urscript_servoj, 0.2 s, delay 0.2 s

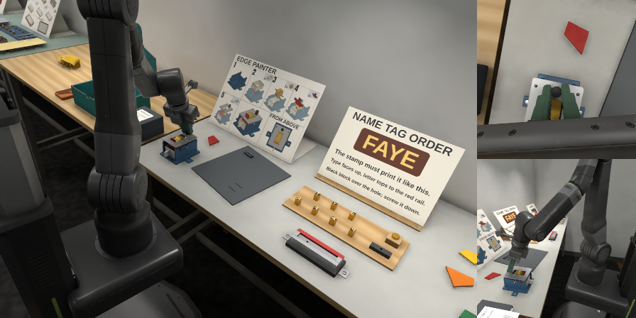R joints -47 19 115 -17 27 35, 406 235 87, 33 16 -93, 43 -90 0, 14. Torso joints 343. Camera -159 -689 714, 55 62 -57, 78 -62 7
servoj([-0.8179, 0.3292, 2.0015, -0.2915, 0.4779, 0.6085])
rq_move(223)
set_torso([0.343])

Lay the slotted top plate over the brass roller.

servoj([-0.8175, 0.3483, 2.0137, -0.3093, 0.4476, 0.6276])
rq_move(255)
